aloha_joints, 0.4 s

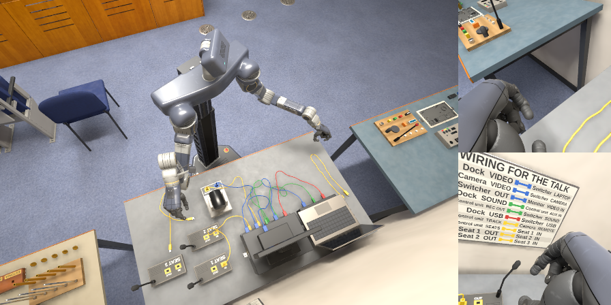R joints 53 53 -3 120 20 -113 22, 412 -471 475, 47 -2 -88, 61 -72 34, 18, tips 15 24 124, 15 70 126, 6 44 74, -10 40 66, -21 39 59. L joints 73 36 -60 80 22 -56 50, 551 461 141, 33 -25 -91, -61 -79 0, 17, tips 17 -24 106, 17 -69 108, 6 -44 74, -10 -40 66, -21 -39 60. Torso joints 711. Base. Camera 677 -458 1477, -32 29 -90, 67 74 0
[1.277, 0.625, -1.054, 1.402, 0.390, -0.972, 0.866, 0.18, 0.017, -0.024, 0.106, 0.017, -0.069, 0.108, 0.006, -0.044, 0.074, -0.010, -0.040, 0.066, -0.021, -0.039, 0.060, 0.924, 0.929, -0.048, 2.103, 0.350, -1.980, 0.383, 0.18, 0.015, 0.024, 0.124, 0.015, 0.070, 0.126, 0.006, 0.044, 0.074, -0.010, 0.040, 0.066, -0.021, 0.039, 0.059, 0.711, 0.000, 0.000, 0.000]

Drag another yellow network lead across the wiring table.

[1.248, 0.744, -1.147, 1.273, 0.661, -0.926, 0.422, 0.18, 0.017, -0.024, 0.106, 0.017, -0.068, 0.108, 0.006, -0.044, 0.075, -0.010, -0.040, 0.066, -0.021, -0.039, 0.060, 0.924, 0.930, -0.048, 2.103, 0.350, -1.981, 0.384, 0.19, 0.015, 0.024, 0.124, 0.015, 0.070, 0.126, 0.006, 0.044, 0.074, -0.010, 0.041, 0.066, -0.021, 0.039, 0.059, 0.711, 0.000, 0.000, 0.000]
